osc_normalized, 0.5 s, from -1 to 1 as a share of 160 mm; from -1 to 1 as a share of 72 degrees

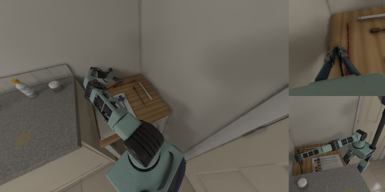R 664 -376 33, -12 -71 -70, -98 17 0, 13. Base. Camera -31 74 691, 41 -51 -76, -78 -63 0

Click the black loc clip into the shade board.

[-0.074, 0.027, 0.656, 0.070, -0.010, 0.006, 1.00, 0.000, 0.000, 0.000]
